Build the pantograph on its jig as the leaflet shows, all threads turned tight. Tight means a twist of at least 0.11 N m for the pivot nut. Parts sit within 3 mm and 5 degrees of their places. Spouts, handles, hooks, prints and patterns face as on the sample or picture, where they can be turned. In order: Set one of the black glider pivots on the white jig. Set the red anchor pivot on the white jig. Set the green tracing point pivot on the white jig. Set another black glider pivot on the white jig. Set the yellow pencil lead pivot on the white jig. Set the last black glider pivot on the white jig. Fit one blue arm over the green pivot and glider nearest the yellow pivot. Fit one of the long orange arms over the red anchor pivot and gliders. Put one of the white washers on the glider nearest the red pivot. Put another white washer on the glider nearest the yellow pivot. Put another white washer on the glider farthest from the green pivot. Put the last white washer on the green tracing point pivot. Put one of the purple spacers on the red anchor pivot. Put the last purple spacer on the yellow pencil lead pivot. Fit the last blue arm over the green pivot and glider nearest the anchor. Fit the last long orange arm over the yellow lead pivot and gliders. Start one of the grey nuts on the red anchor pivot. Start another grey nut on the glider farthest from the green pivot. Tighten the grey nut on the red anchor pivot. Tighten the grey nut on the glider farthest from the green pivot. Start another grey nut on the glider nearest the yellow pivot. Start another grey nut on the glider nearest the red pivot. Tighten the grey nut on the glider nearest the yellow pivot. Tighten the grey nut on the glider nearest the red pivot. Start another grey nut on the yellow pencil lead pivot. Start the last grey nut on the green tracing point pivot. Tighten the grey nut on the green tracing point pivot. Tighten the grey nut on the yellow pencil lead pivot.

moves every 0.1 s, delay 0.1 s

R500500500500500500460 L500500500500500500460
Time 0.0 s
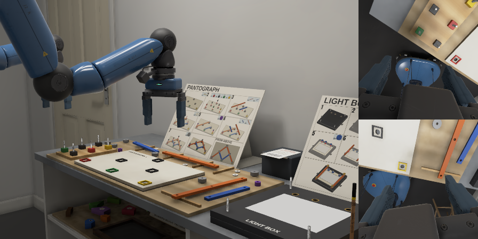C510 R486561559500600500590500456094e421526519 L383561660500600500590500456094e333509597

R498502501500500500460 L496500498500500500460
R495506503500500500460 L490500495500500500460
R493508503500500500460 L479501489
R493506503500500500460 L467501484
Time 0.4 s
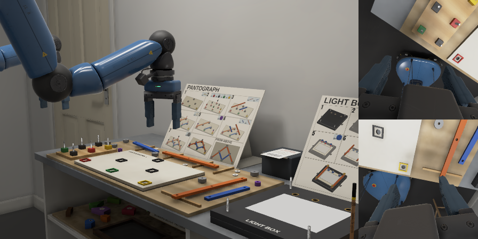C510 R485563560500600500590500456066e420526519 L380561658500600500590500456091e332510596

R495504502500500500474 L458502480500500500460
L455502478500500500463
R499500499 L454502477
L455502477
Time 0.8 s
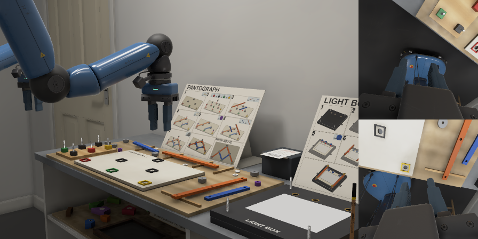C510 R483564560500600500590500456032e418526519 L361562650501600501590500456033e320521586

L455503477
L455503478
L454502478
L454502478501500500500
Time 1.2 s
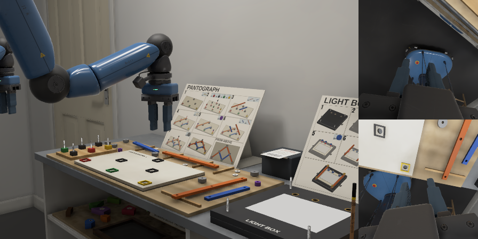C510 R483565560500600500590500456032e418526519 L341563641501600501590500456032e308528574

L455503478502500500500
L455503478
L459502479501500501500
L465502482
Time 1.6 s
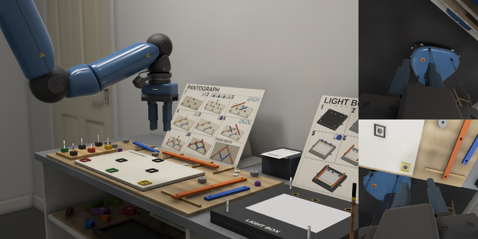C510 R483564560500600500590500456032e418526519 L321564632501600503590500456032e299531560

L474501487
L484501493
L492501497
L497500499
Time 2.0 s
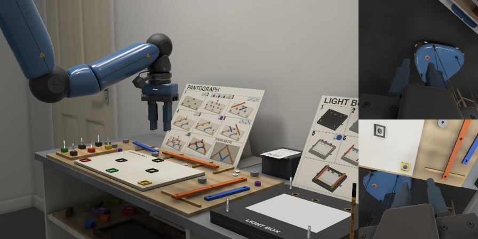C510 R483564560500600500590500456032e418526519 L311564627501600503590501456032e296532552

hold
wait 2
B503500498
B507500493
L500500501499500500500 B512500489
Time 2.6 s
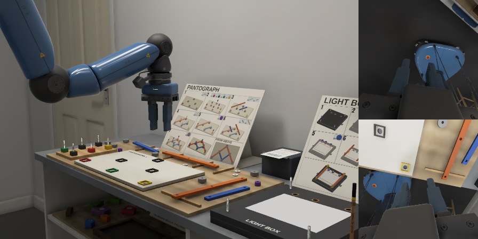C510 R483564560500600500590500456032e418526519 L311564628501600503590501455032e296532552

L501501502 B517500485
B522500481
B526500477
B529500475
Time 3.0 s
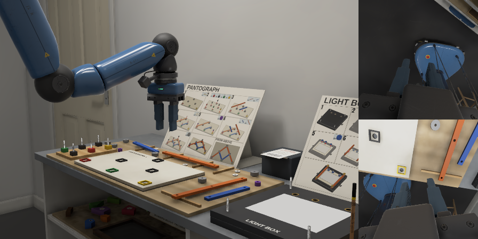C510 R489564560500600500588500452032e422527521 L319564635501600502587501452032e301532560

B531500472
B533499469
B535499468
B537499467
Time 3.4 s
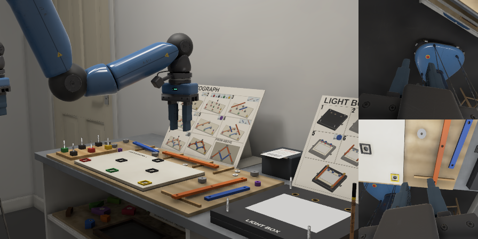C510 R499564559500600500583500444032e429527526 L336565648501600502583500444032e312532575

B538499466
B538499466
B537500467
B536500467
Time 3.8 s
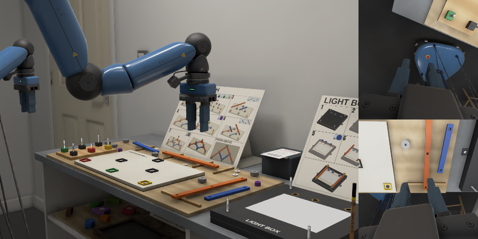C510 R511564556500600500577500436032e439526531 L359565662501600502577501436032e327532592

B534499469
B532499471
B529500474
B526500476
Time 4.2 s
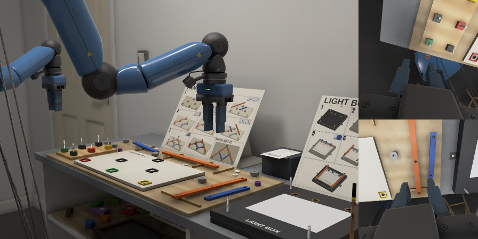C510 R522564552500600500570500429032e447526534 L381565672501600502570501429032e342532605

B522500480
B518500484
B513500488
B509500492
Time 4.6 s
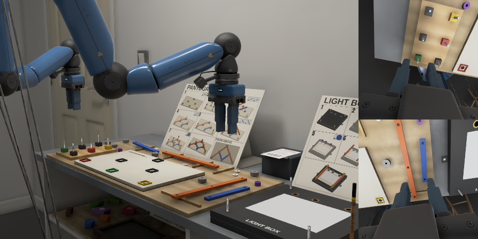C510 R530565550500600500566500425032e453526536 L396565678501600502566501425032e353532614

hold
hold
hold
hold
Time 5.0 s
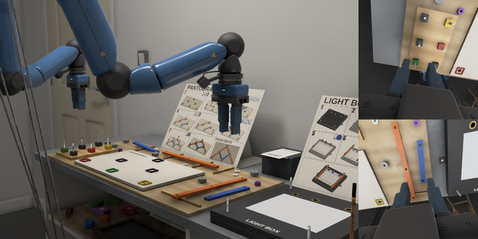C510 R531565549500600500565500424032e455526536 L399565679501600502565501424032e356532615

hold
hold
hold
R500503500e500503500 L500503500e500503500
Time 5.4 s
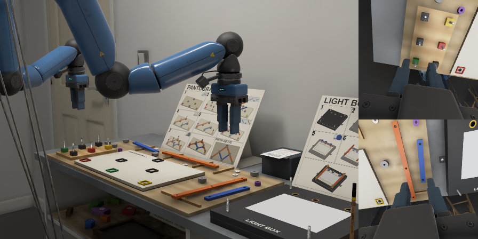C510 R531564548500600500565500424032e455526536 L399564679501600502565501424032e355532615

R499510500e500510500 L499510500e500510500
R499517500e500517500 L499517499e500517500
R500523500e500521500 L500523500e499520499
R501526500e499521500 L501526500e499521499
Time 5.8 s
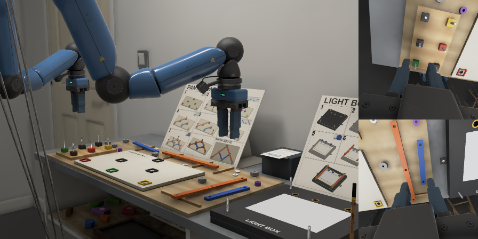C510 R531569549500600500565500424032e455531536 L399569679501600502565501424032e355536615

R500523500e499521500 L500522500e500521499
R500520500e500521500 L500519500e500521500
R500519500e500521500 L500520500e500521500
R499520499e500521500 L500521500e500521500
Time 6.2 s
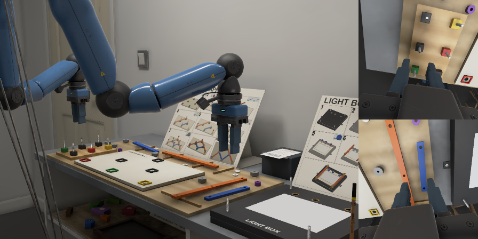C510 R531580549500600500565500424032e454540536 L399579679501600502565501424032e355545615

R499519500e500521500 L500519500e500521500
R500514500e502520500 L500514500e501521502
R501506500e502512500 L500506500e501512502
hold
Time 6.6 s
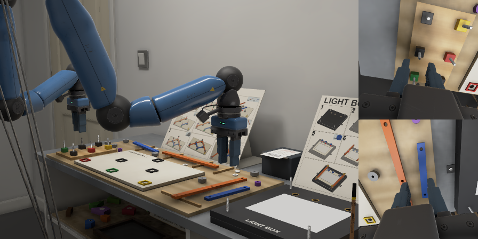C510 R531588549500600500565500424032e455549536 L399588679501600502565501424032e355555615

hold
hold
hold
L502504501499500501500
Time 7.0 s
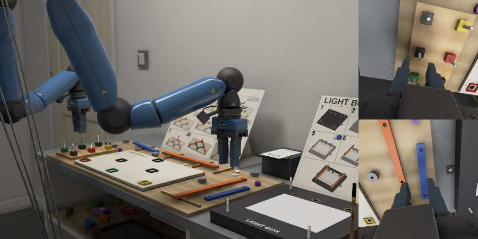C510 R531588549500600500565500424032e455550536 L399588679501600502565501424032e356555615

L504509501498500501500
L503518501
L501526500
L500527499
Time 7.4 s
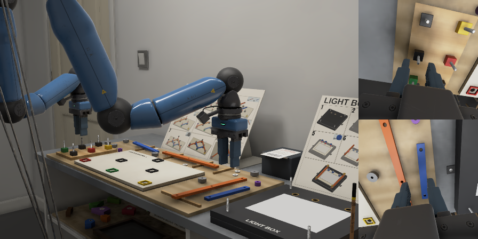C510 R531588549500600500565500424032e455550536 L400592679500600500565500424032e356555616

L500522500
L500515500
L500510500
L500506500
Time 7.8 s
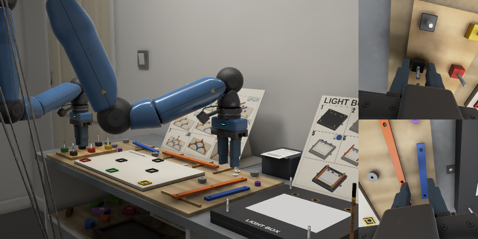C510 R531588549500600500565500424032e455550536 L400602679500600500565500424032e355555614

hold
hold
L499500499500500500468
hold
